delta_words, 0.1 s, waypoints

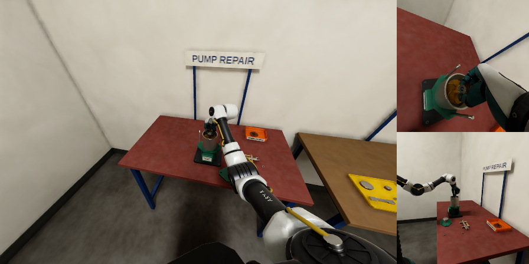R 69 518 639, 0 100 0, -62 0 78, 10, tips 8 29 124, 17 63 125, 7 45 63, -10 41 57, -22 41 52. Base. Camera 733, 0 62 78, 100 0 0

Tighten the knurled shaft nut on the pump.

R right 1 up 1 away 1 cw 18 close 10t513533486i504471486m500500500r500502499l500501499 B500501501
